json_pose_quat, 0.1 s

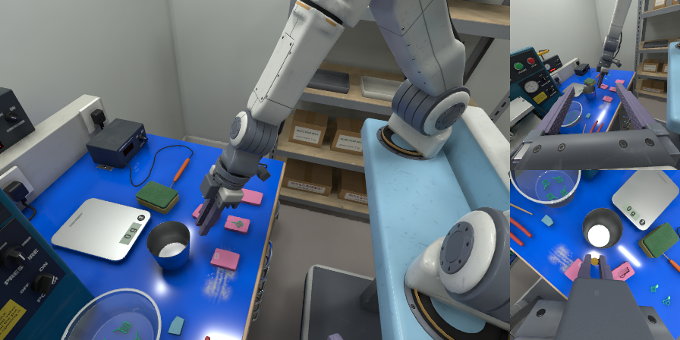R 685 76 861, 35 23 -91, 62 -79 4, 14. L 494 327 1081, 57 -79 -23, -82 -55 -13, 80. Camera 533 380 1344, 12 -72 -69, -97 -23 7
{"right": {"position": [0.685, 0.076, 0.861], "rotation": [0.052, -0.922, -0.323, -0.206], "gripper": 0.014}, "left": {"position": [0.494, 0.327, 1.081], "rotation": [0.246, 0.672, -0.403, 0.571], "gripper": 0.080}}

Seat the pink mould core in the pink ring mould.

{"right": {"position": [0.696, 0.039, 0.859], "rotation": [0.077, -0.884, -0.417, -0.196], "gripper": 0.012}}
